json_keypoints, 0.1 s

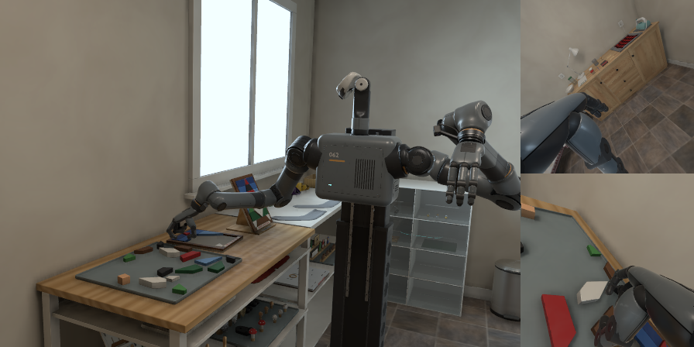R 293 -628 67, -1 0 -100, 42 -91 0, 22, tips 17 20 108, 26 73 109, 6 43 74, -13 40 67. L 479 371 397, 0 0 -100, -100 0 0, 96, tips 17 13 122, 29 -106 123, 6 -107 125, -18 -107 121. Base. Camera 1663 438 603, -87 -46 -15, -47 88 3
{"right": {"points": [294.5, -627.4, 186.6, 284.7, -608.9, 66.6, 302.2, -646.6, 66.6], "thumb": [17.1, 19.8, 107.8], "index": [26.3, 72.6, 109.1], "middle": [5.6, 43.3, 74.2], "ring": [-13.1, 40.2, 66.6]}, "left": {"points": [479.4, 371.0, 517.3, 421.4, 370.9, 397.4, 537.4, 370.9, 397.3], "thumb": [16.9, 12.7, 121.9], "index": [29.1, -106.0, 123.5], "middle": [5.6, -106.9, 124.6], "ring": [-18.0, -107.0, 121.0]}, "base": [0.0, 0.0, 0.000]}

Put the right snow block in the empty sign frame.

{"right": {"points": [339.1, -614.5, 187.2, 324.9, -598.5, 67.3, 353.1, -629.3, 67.1], "thumb": [16.4, 20.0, 107.8], "index": [26.1, 72.6, 109.0], "middle": [5.6, 43.4, 73.5], "ring": [-13.2, 40.2, 66.7]}, "left": {"points": [479.6, 370.8, 517.3, 421.5, 370.7, 397.3, 537.5, 370.7, 397.3]}}
